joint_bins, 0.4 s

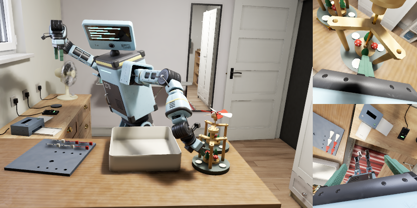R joints 138 28 -78 89 -61 115 -109, 412 -132 490, 0 0 -100, 0 -100 0, 110. L joints 28 102 -78 63 105 -70 -45, -19 814 87, -69 6 -72, 9 100 0, 0. Torso joints 474. Base. Camera 870 1632 666, -56 -78 -27, -82 58 3

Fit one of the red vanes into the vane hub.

128 128 128 128 128 128 128 255 128 136 131 137 127 125 130 1 128 128 128 128
